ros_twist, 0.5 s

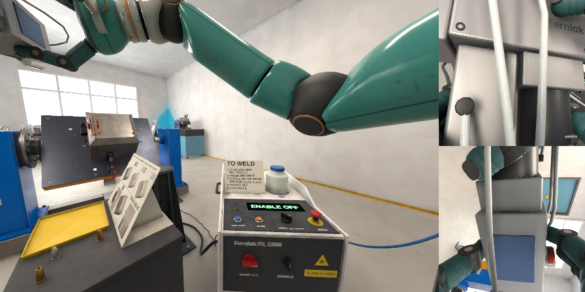R 528 171 1221, 8 97 -22, -5 22 97, 61, tips 0 -30 146, 12 39 149, -12 56 146. L 445 196 1194, 55 -23 -80, 8 -94 32, 71, tips 0 51 144, 12 -39 146, -12 -36 145. Base. Head -20 8. Camera 196 -31 1077, 93 -34 -14, -34 -94 0

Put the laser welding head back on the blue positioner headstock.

right_twist: {linear: {x: 0.005, y: 0.000, z: -0.009}, angular: {x: 0.01, y: 0.02, z: 0.00}}
right_gripper: {position: 0.046}
right_thumb: {thumb_x: 0.000, thumb_y: 0.000, thumb_z: 0.000}
right_index: {index_x: 0.000, index_y: 0.000, index_z: 0.000}
right_middle: {middle_x: 0.000, middle_y: 0.000, middle_z: 0.000}
left_twist: {linear: {x: 0.005, y: 0.001, z: -0.006}, angular: {x: 0.00, y: 0.02, z: 0.00}}
left_gripper: {position: 0.056}
left_thumb: {thumb_x: 0.000, thumb_y: 0.000, thumb_z: 0.000}
left_index: {index_x: 0.000, index_y: 0.000, index_z: 0.000}
left_middle: {middle_x: 0.000, middle_y: 0.000, middle_z: 0.000}
cmd_vel: {linear: {x: 0.000, y: 0.000}, angular: {z: 0.000}}
head: {pan: 0.00, tilt: 0.00}
